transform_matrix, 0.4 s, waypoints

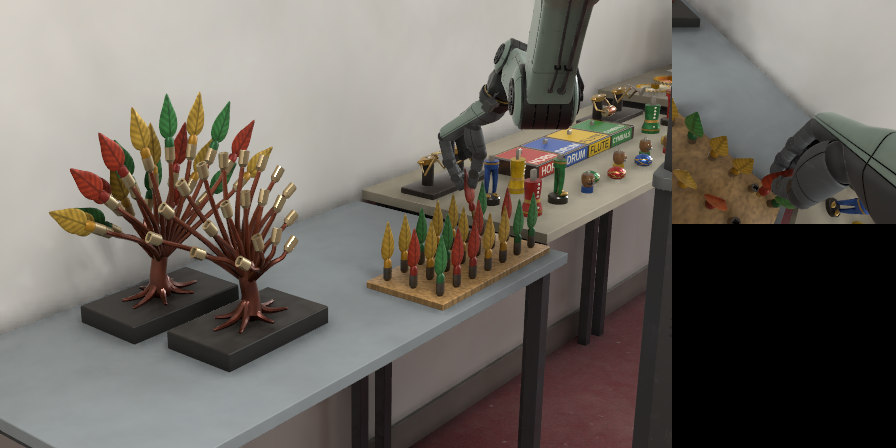R 432 -536 143, -12 -5 -99, 98 -15 -11, 0, tips 19 45 148, 31 63 150, 8 64 150, -13 48 72. Camera -335 1429 780, 45 -83 -33, -88 -47 -1
matrix: 0.148 0.982 -0.118 0.432 0.987 -0.154 -0.050 -0.536 -0.068 -0.109 -0.992 0.143; gripper: 0.000; thumb: 0.019 0.045 0.148; index: 0.031 0.063 0.150; middle: 0.008 0.064 0.150; ring: -0.013 0.048 0.072

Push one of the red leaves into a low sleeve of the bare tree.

matrix: 0.046 0.923 -0.382 0.436 0.980 -0.115 -0.161 -0.520 -0.192 -0.367 -0.910 0.173; thumb: 0.020 0.054 0.145; index: 0.029 0.058 0.148; middle: 0.008 0.060 0.147; ring: -0.013 0.049 0.068
